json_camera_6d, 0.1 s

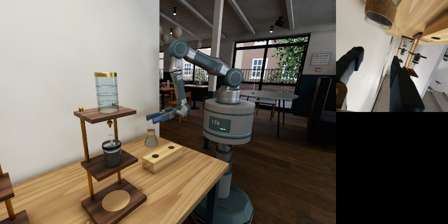R -81 51 919, -75 29 -60, 66 20 -73, 66. Camera 456, 1 -97 -25
{"arm": {"position": [-0.081, 0.051, 0.919], "rotation": [0.094, 0.937, 0.338, 0.658, 0.196, -0.727], "gripper": 0.066}}

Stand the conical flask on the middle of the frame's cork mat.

{"arm": {"position": [-0.081, 0.058, 0.942], "rotation": [0.095, 0.936, 0.339, 0.657, 0.197, -0.728], "gripper": 0.066}}
